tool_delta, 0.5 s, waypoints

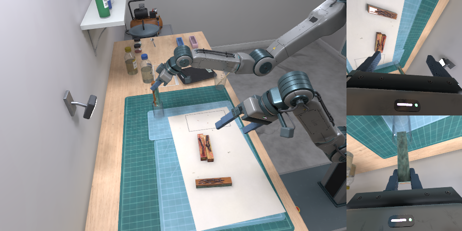R -134 623 925, -66 73 14, -20 0 -98, 25. L 144 523 527, -61 77 20, -78 -54 -32, 110. Camera 1714, -5 66 75, 100 7 0

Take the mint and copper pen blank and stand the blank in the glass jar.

R546500549500499500535 L500500500500500500501
